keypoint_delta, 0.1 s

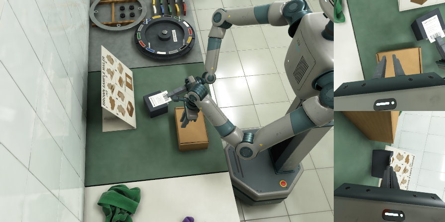R 7 1498 1048, -91 16 -39, -15 -99 -6, 0. L 79 1395 805, -21 98 -2, -10 0 100, 24. Base. Camera 2399, 0 85 53, 100 0 0

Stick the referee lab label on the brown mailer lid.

R512499506501498500502507500 L499501500501499495500499504 B500500500
